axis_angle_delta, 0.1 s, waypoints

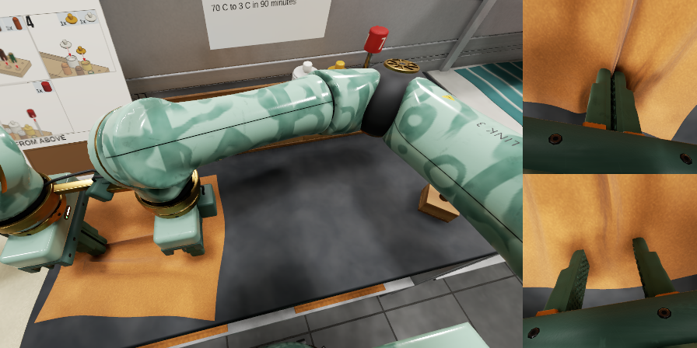R 374 60 13, -1 1 -100, 100 0 -1, 44. L 387 217 13, 0 0 -100, -100 0 0, 2. Base. Head -12 54. Camera 210 -15 385, 57 -12 -81, -20 -98 0

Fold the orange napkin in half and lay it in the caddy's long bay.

right position: 0.0 0.0 -0.3; rotation: -0.54 0.76 0.36 0.3
left position: 0.0 0.0 -0.2; rotation: 0.97 -0.13 -0.23 0.2; gripper: 0.0
base: 0.0 0.0 0.0
head: -0.8 0.0
